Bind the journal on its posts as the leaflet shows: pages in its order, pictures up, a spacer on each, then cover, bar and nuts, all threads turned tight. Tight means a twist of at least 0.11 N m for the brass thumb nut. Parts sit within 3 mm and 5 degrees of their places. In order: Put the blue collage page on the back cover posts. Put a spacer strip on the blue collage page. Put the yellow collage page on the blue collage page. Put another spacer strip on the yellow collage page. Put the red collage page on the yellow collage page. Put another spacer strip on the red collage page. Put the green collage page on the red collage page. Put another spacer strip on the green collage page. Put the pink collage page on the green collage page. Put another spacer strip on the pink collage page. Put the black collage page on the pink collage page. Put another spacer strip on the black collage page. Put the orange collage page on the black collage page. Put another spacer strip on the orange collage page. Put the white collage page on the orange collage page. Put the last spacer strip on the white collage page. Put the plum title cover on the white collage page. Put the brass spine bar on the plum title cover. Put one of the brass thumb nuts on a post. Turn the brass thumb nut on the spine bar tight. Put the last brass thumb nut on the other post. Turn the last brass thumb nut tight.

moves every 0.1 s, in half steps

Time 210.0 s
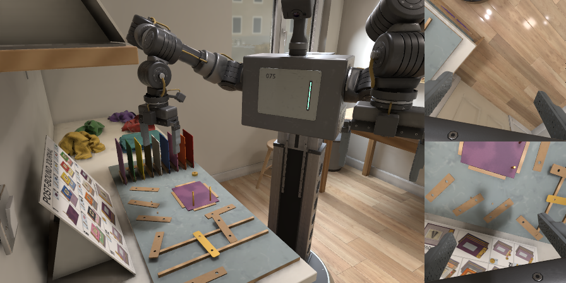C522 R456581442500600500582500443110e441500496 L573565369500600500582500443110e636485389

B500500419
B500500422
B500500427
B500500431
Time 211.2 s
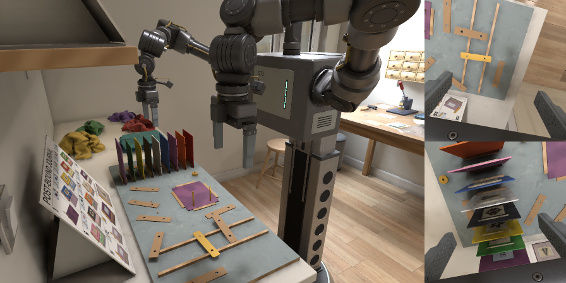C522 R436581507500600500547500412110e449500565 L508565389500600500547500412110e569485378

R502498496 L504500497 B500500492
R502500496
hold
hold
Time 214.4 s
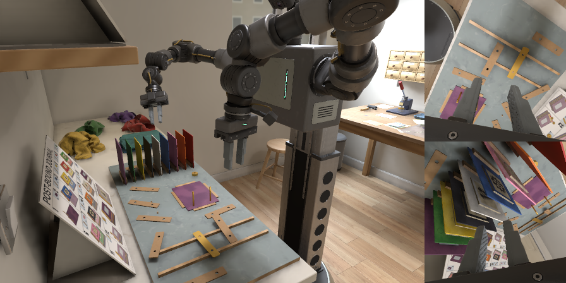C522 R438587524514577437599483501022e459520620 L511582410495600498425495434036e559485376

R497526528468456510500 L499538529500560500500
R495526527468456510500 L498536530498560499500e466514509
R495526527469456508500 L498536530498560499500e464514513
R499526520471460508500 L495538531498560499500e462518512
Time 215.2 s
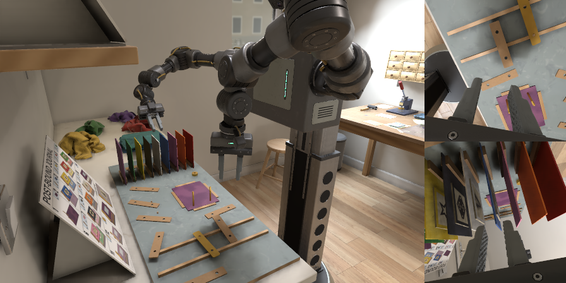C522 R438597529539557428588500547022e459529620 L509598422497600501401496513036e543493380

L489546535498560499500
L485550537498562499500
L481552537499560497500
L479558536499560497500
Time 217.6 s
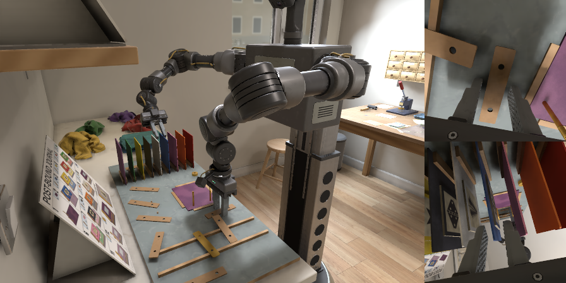C522 R442602522538557428588500547022e456532617 L503636436500600500446500584036e521530391

hold
hold
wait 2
R500500500500500500478 L502502501500500500464
hold
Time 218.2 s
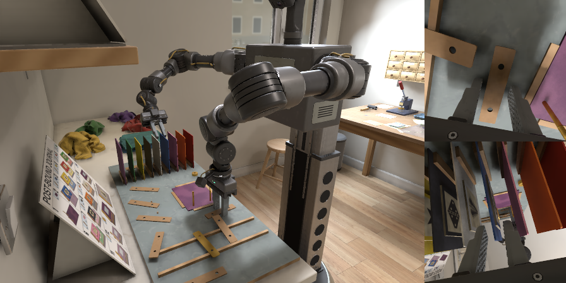C522 R442602522538557428588500547021e456532617 L503636436500600500446500584035e521530391

hold
hold
hold
hold
R502494501 L501498498
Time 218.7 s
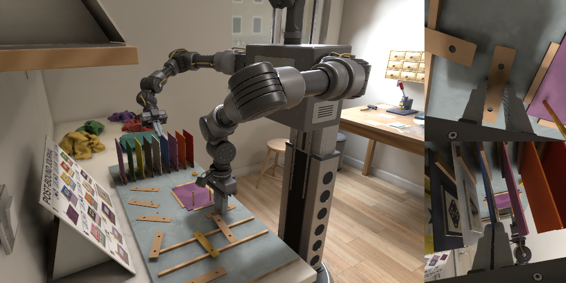C522 R442602522538557427588501547001e456532617 L503636436500600500446500584023e521530391

R502486501 L501490498
R501472498 L498476499
R503458495499502497500e505482507 L496458498500502500500
R506448480496510491500e508488511 L494440495500504500500
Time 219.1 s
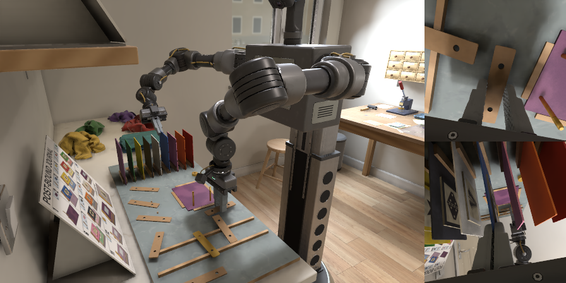C522 R442597522538557427589500546001e457530618 L503632436500600500447500585023e522526391

R510448463490520484500e511500514 L491428491500508500500
R513454441485530477500 L485426490500508500500
R519462429482538470500 L484438492499508497500
R523464422480542465500 L484454496499506497500
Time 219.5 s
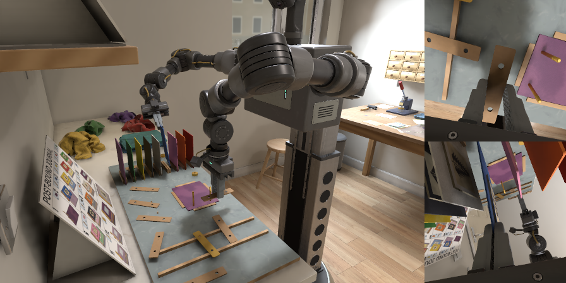C522 R445588511530545416595490529001e459532620 L500618434500600500451500587023e524514390

R527466422480542465500 L490476502
R532470422480542465500 L494492503500502500500
R535474424478542464500
R540478426479540462500e484540469 L500500500
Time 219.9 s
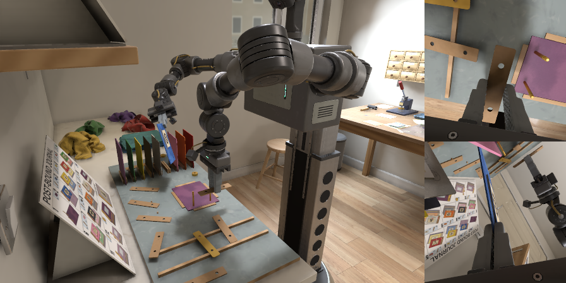C522 R451582495513527405595468504001e458540619 L499614435500600499453501588023e524512390

R541484429479540462500
R545490435479540462500
R547498441478538459500
R550508447479536458500
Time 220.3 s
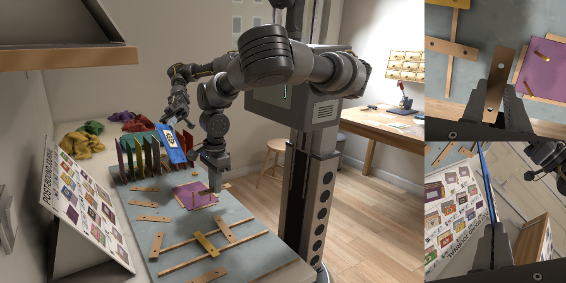C522 R459579482492512401581443486001e454551610 L499614435500600499453501588023e524512390

R549518453479534458500
R549526462480534456500e517630423
R548538473479532453500e538640427
R545552487480528451500
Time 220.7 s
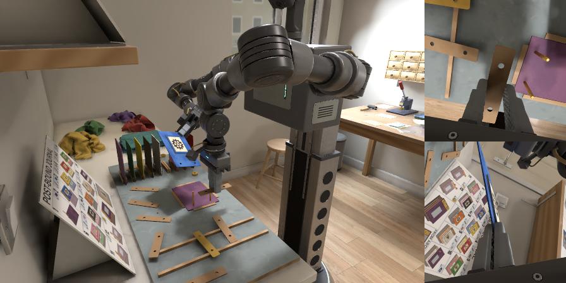C522 R468583474474505404559422480001e457576595 L499615435500600499453501588023e524512390

R541566503482526452500
R536578518484522453500
R531588532485520456500
R525590535486516461500e561552518
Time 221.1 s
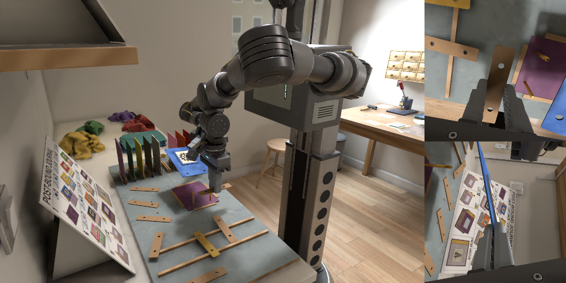C522 R475597476460505408527405483001e472597592 L499615435500600500453501588023e524512390

R520580531491510470500
R513560518494506481500
R508538506498504490500
R505518498
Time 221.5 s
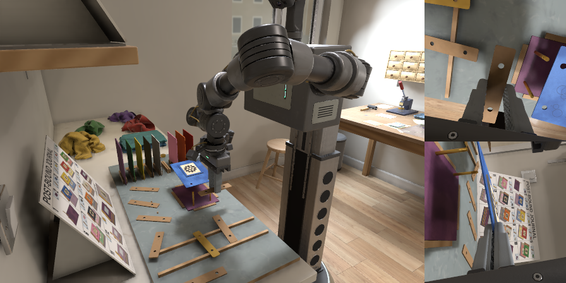C522 R479612481455507411507401488001e479602594 L499615435500600499453501588023e524512390

hold
R501500498500500500500
hold
hold
R501500498
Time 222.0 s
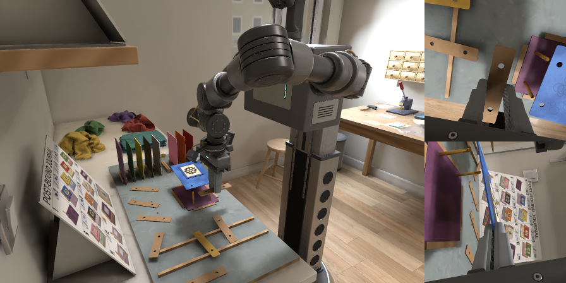C522 R479613481454508411507401488001e479603594 L499615435500600499453501588023e524512390

R504504497
R505506496
R505508496
R503508495500502500500
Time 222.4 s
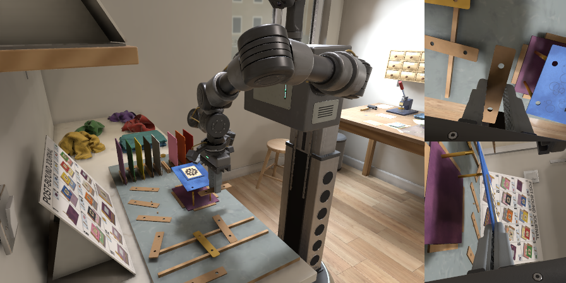C522 R480614480454508411507401488001e480603593 L499615435500600499453501588023e524512390

R504508493
R505508496
R504508497
R501510498
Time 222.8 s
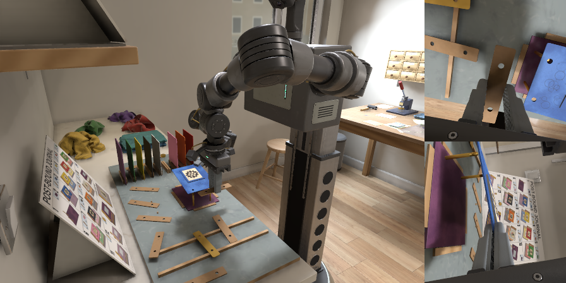C522 R481616479454508412507401488001e481605592 L499615435500600499453501588023e524512390

R500512500
R500512500
R500510500502500501500
R501510498504500502500
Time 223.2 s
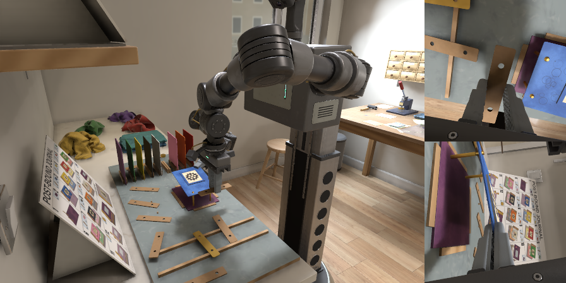C522 R481618479454508412507401487001e482605592 L499615435500600499453501588023e524512390

R501512498504500502500
R501512498504500502500
R500512500504500502500
R500510500504500502500
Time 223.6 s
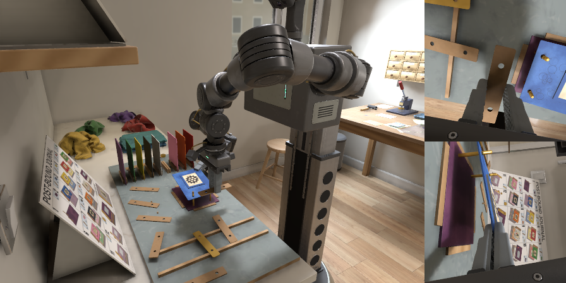C522 R481621479454510412508402484001e482606591 L499615435500600499453501588023e524512390

R500512500504500502500
R502510501504500502500e497500494
R502510501504500502500
R501506498504500502500
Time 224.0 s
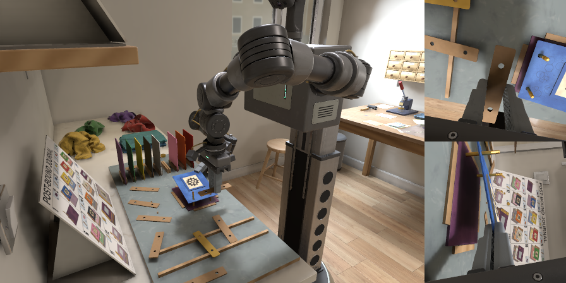C522 R481623479453512412509402482001e482606591 L499615435500600499453501588023e524512390

hold
R500500500
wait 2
R500500500500500500540
R500500500500500500540
R500500500500500500540
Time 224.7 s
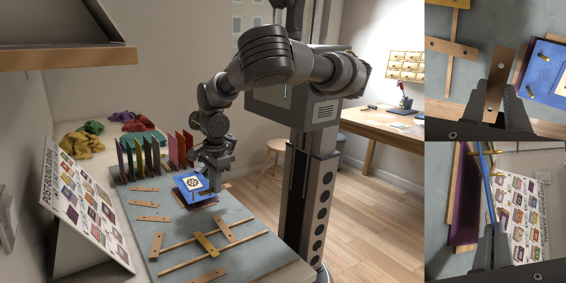C522 R481623479453512412510402481002e482606591 L499615435500600499453501588023e524512390

R500500500500500500540
R500500500500500500538
hold
hold
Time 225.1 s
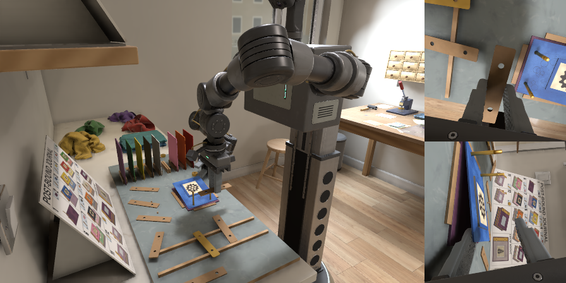C522 R481623479453512412510402481054e482606591 L499615435500600499453501588023e524512390

hold
R501498503 L496500503
R500498509 L491502509
R500496518 L482506522
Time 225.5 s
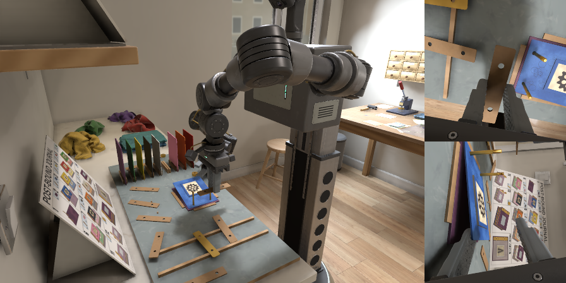C522 R481623480453512412510402481054e482606591 L498615436500600500453501588023e523512391

R499492529 L471510534
R500478527500498504500 L464512542499502502500
R499462515500494509500 L462514543
R501442494502490517500 L467516537e471508543
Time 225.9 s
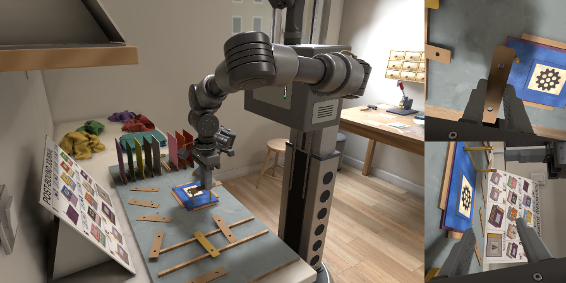C522 R481618484455511411514403481054e481603596 L491618444500600499454501589023e517515399

R503428472507484526500 L475516527e478508534
R505430464506482528500 L485514517501500503500
R506448471503484524500 L494512508
R505470482502490517500
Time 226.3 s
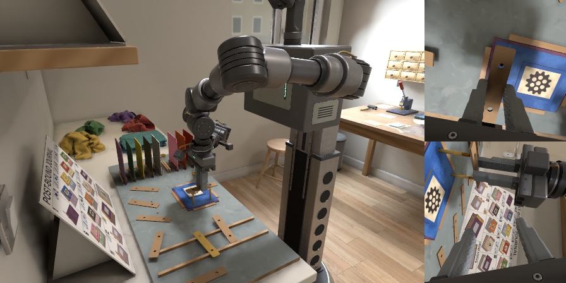C522 R481605478463507407533408480054e474598594 L488620447499600499453500589023e514517403

L499502502
hold
hold
R500500500
hold
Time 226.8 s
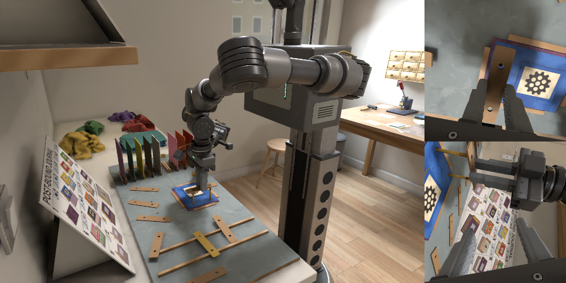C522 R482605477464507407535408480054e473598594 L487620447499600499454500589023e514517404

L501504498
L503508499
L500510500
L500510500
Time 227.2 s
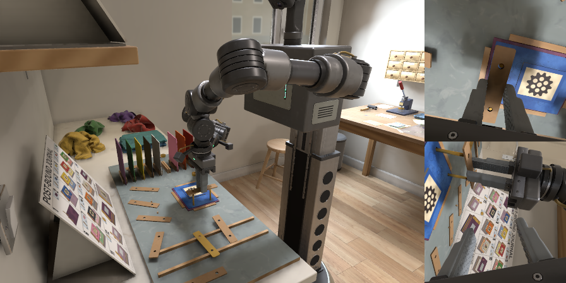C522 R482605477464507407535408480054e473598594 L488622447499600499454500589023e514518404

L500510500
L500510500
L500510500
L500512500
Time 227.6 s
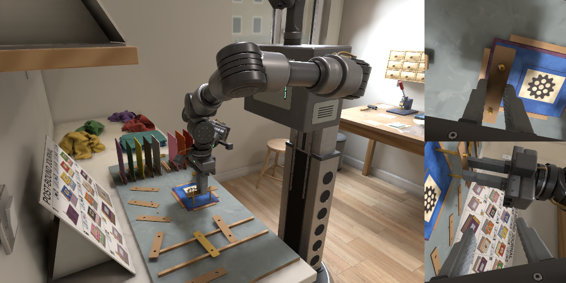C522 R482605477464507407535408480054e473598594 L488624447499600499454500589023e513520404

L500512500
L500512500
L500510500
L500510500
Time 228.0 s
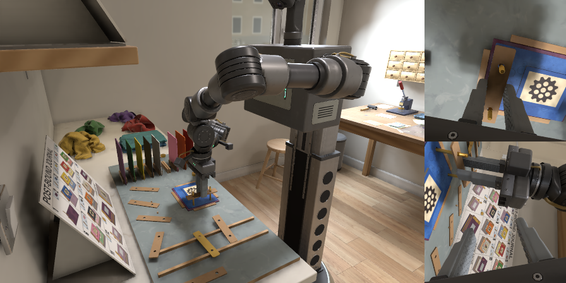C522 R482605477464507407535408480054e473598594 L488627447499600499454500589023e513522404

L500510500
L500512500
L500512500
L500512500
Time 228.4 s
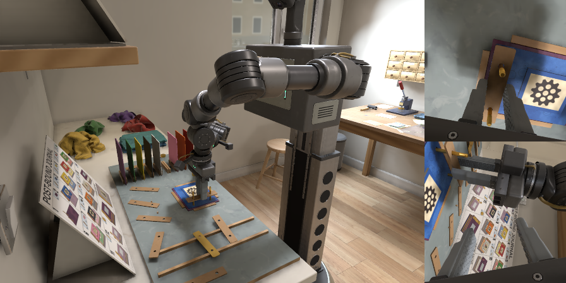C522 R482605477464507407535408480054e473598594 L488629447499600499454500589023e513524404

L500510500
L500510500
L501510498
L501510498
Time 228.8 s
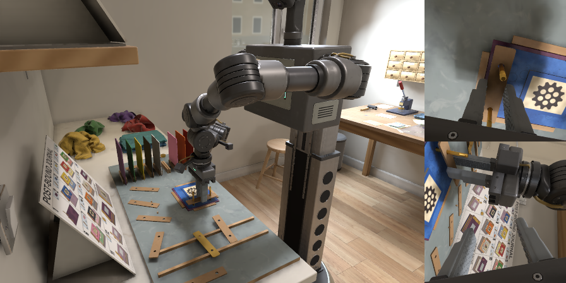C522 R482605477464507407535408480054e473598594 L488631447499600499454500589023e513526404

L500510500
L500512500
L502512501
L500512500
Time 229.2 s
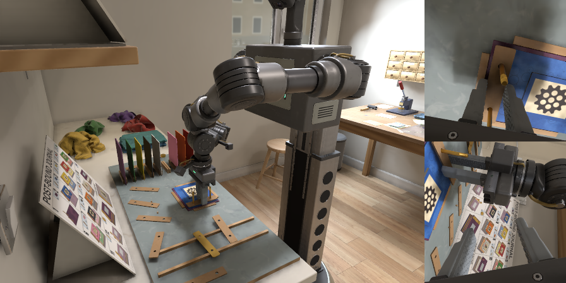C522 R482605477464507407535408480054e473598594 L488633447499600499454500589023e512528404

L500510500
L500508500
L500506500
hold
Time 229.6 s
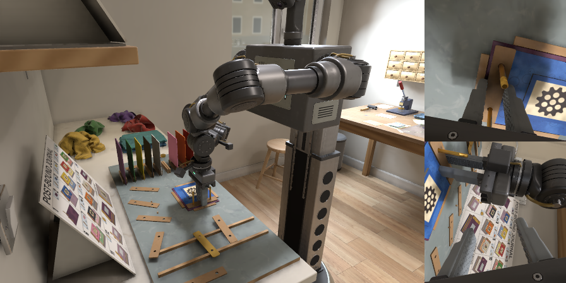C522 R482605477464507407535408480054e473598594 L488635447499600500454500589023e512529404

hold
hold
L500500500500500500500
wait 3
R500498500500500500468 L500500500500500500513
hold
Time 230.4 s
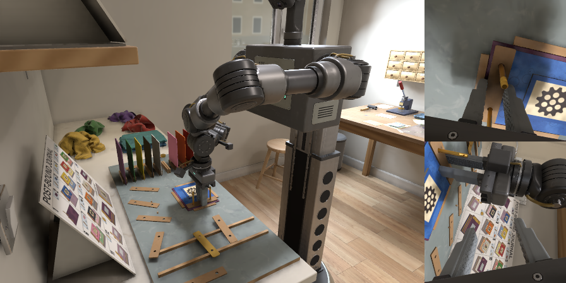C522 R482605477464507407535408480050e473598594 L487635447499600500454500589023e512529404

hold
hold
hold
hold
R501496498499498502500 L500496500
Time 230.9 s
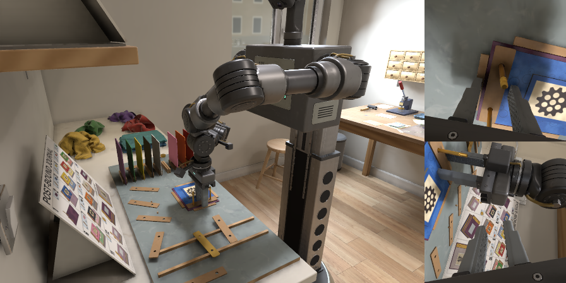C522 R482604477464507407535408480022e473598594 L487635447499600500454500589036e512529404

R501484494501496507500 L500486500
R497466489503490515500 L501468498
R492444485505484530500 L500444496
R483426485507476539500 L502430483
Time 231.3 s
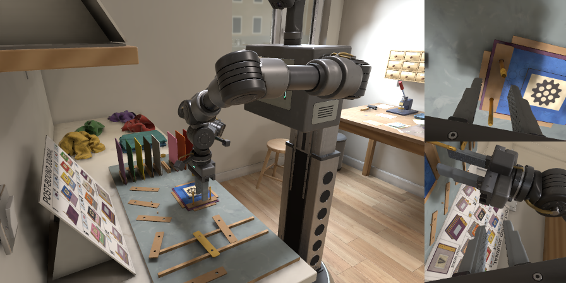C522 R480596475471504404550415482022e468593593 L487626447499600500454500589036e513524403

R474420493506472544500 L507436461
R461422507507468547500e427358541 L512452434
R447432520509466548500 L514472408
R436444532512466547500 L514488390
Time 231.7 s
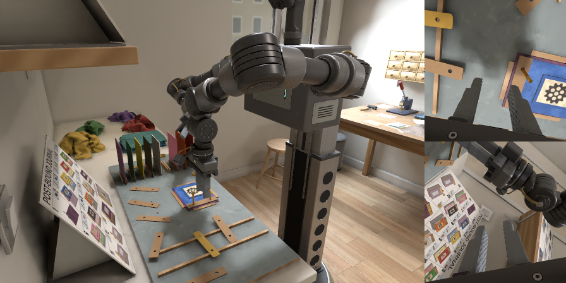C522 R472581477492503400577437492022e455567600 L490618432499600500454500589036e521516393

R430458543515466544500 L512498385e558488436
R423470553516466542500 L510502386
R415482560519464541500 L506504384
R413494563521464538500 L504508385
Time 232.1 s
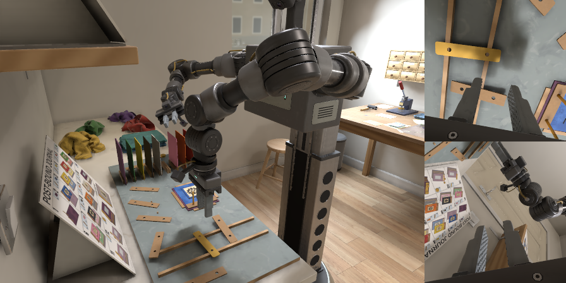C522 R456576488513516402593463506022e455545614 L491618408499600500454500589036e533515381

R412502565520466535500e507436522 L501512381e548520455
R411510567519468532500 L500514383e543524461
R411518567520470531500 L498516382499500497500e534524470
R414524566519472528500 L495518389e522526480
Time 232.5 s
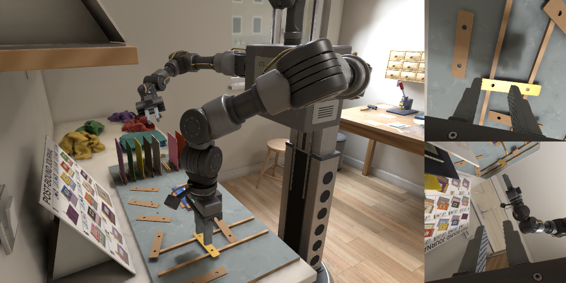C522 R439578501528533410596482523022e456534616 L491621385500600500454500589036e541519373

R411532567517472527500 L493522397e518532482
R413540563518474525500 L493522418499500502500e510532489
R415548560519476524500 L496520446
R426554552516478522500 L496514473
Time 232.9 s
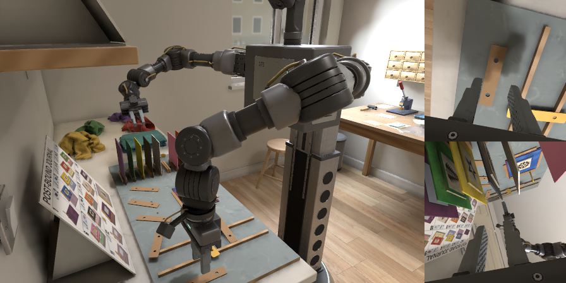C522 R423585513536547419593493537022e451527609 L490625370500600500454500589036e544525371

R440558537512480520500 L498506490
R459558519512486515500
R479544501508490511500
R497528494
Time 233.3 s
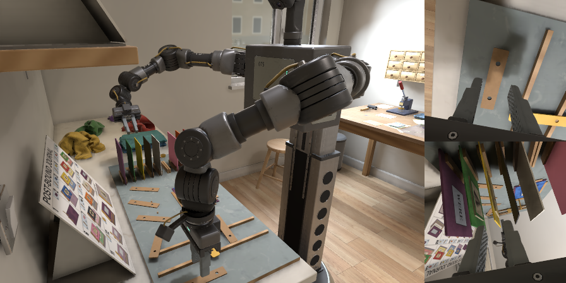C522 R414596517539557427588500547022e446527598 L490626369500600500454500589036e543525371

R504512493
hold
hold
L500500500
L500502500
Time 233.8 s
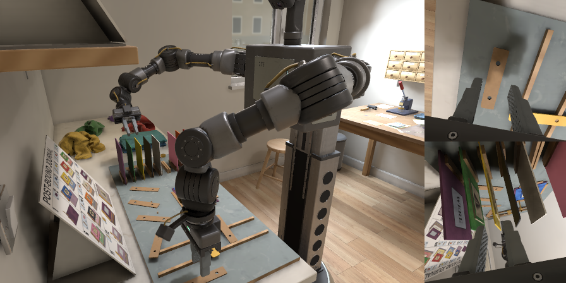C522 R414597517538557427588500547022e446527597 L490626369500600500454500589036e543525371

R503502495 L504508502
R506508489 L507514504
R512514481 L509526505
R515520476 L509534505
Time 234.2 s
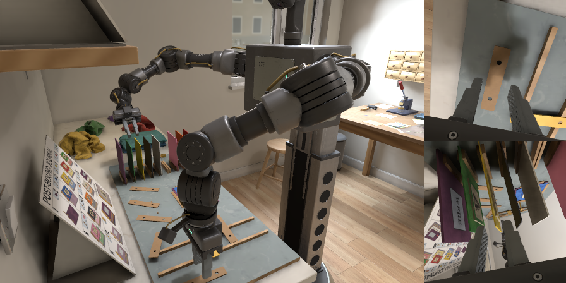C522 R415598515539557427588500547022e446528596 L491629370500600500454500589036e544527370

R516522474 L508538502
R512518477 L506534501
R508512484 L502524501
R507508490 L499514502
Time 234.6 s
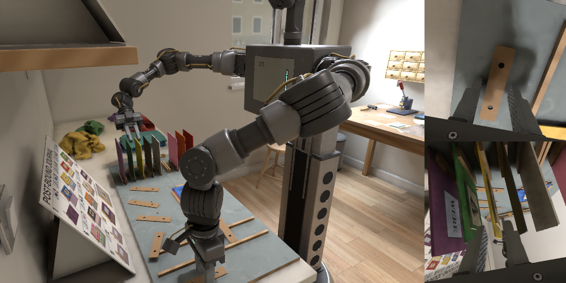C522 R418602510539557427588500547022e445531594 L492635370500600500454500589036e543531370

L500506500
R501500498
hold
hold
R500500500502500501478 L500502500500500500464
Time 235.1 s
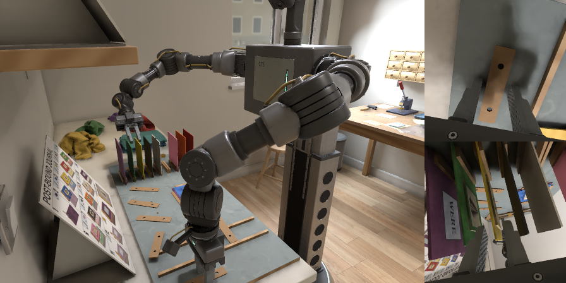C522 R418602509538557427588500547022e445531594 L492636370500600500454500589036e543532370

hold
hold
hold
hold
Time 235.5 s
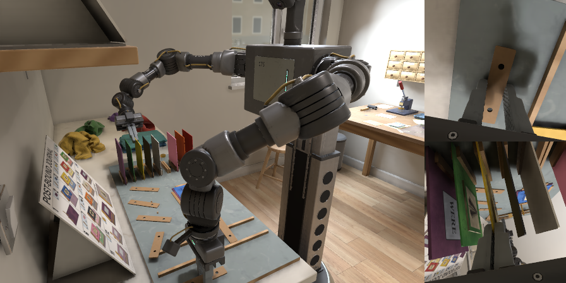C522 R418602509538558428588501547001e445531594 L492636370500600500454500589023e543532370

hold
R500496500 L501498498
R500488500 L500490500
R503474499499500497500 L500476504
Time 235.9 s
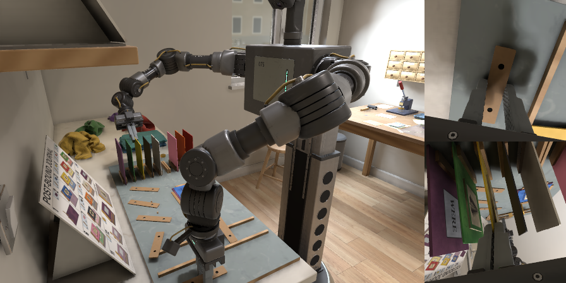C522 R418601509538558428588500547001e445530594 L492635370500600500454500589023e543532370

R504458497497502496500 L502460517
R506444492492508494500 L507452538
R510434480485520490500e518500548 L512454563
R519434467479530484500e525518560 L516462583
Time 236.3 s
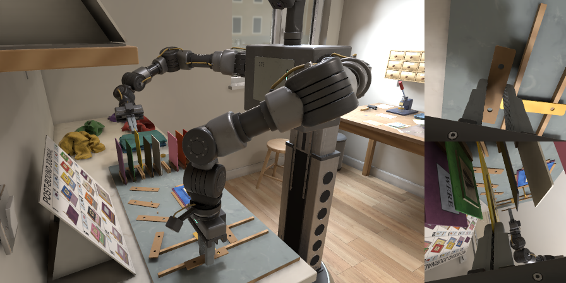C522 R420590506534550420592499538001e447529600 L493626379499600500454500589023e545526369

R529434452474536477500e527534561 L518468595
R539438442471540474500 L517472601
R550442434469542473500 L517476601501498498500e477478518
R558446431470542471500 L515474600
